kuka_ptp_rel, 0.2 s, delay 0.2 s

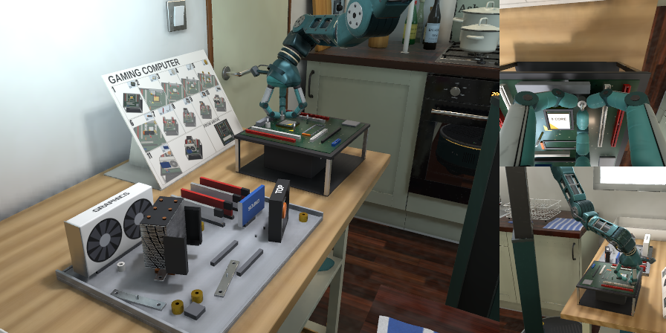R joints 67 36 49 40 -89 84, 335 -413 113, 0 0 -100, -89 -46 0, 17, tips 0 -17 136, 14 8 136, -14 8 136. Torso joints 824. Base. Camera 431 759 488, 0 -91 -41, -100 0 0

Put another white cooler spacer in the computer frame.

PTP_REL {A1 -0.07, A2 -0.40, A3 2.29, A4 0.00, A5 -1.40, A6 1.25}
GRIP(18.6)
